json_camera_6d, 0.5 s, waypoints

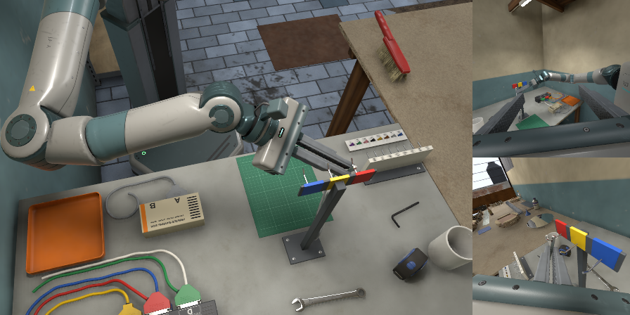R 200 21 677, 87 41 27, -37 91 -17, 7. L 210 -554 787, -51 77 -40, -86 -50 13, 128. Camera 873, 2 -52 -85
{"right": {"position": [0.200, 0.021, 0.677], "rotation": [0.318, -0.045, -0.947, -0.375, 0.912, -0.169], "gripper": 0.007}, "left": {"position": [0.210, -0.554, 0.787], "rotation": [0.102, -0.403, -0.910, -0.857, -0.500, 0.126], "gripper": 0.128}}

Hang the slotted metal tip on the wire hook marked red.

{"right": {"position": [0.201, 0.023, 0.676], "rotation": [0.316, -0.055, -0.947, -0.374, 0.910, -0.177], "gripper": 0.000}, "left": {"position": [0.210, -0.555, 0.787], "rotation": [0.101, -0.403, -0.909, -0.857, -0.500, 0.126], "gripper": 0.128}}
